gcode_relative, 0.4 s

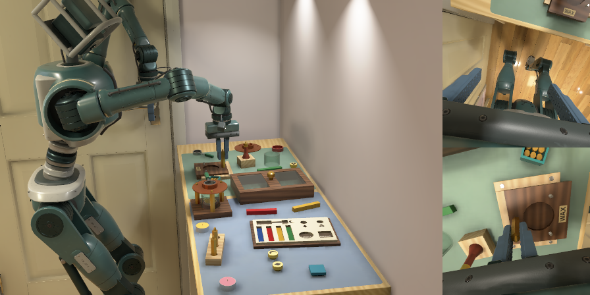R 502 4 921, -1 0 -100, -100 -8 1, 13. L 264 117 1060, 0 0 -100, 0 -100 0, 110. Base. Camera 281 -1812 1594, 11 94 -33, 99 -13 -3

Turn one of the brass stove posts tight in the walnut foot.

T1 G91 G1 X0.0 Y0.0 Z0.0 A0.0 B0.0 C0.0 S27.7
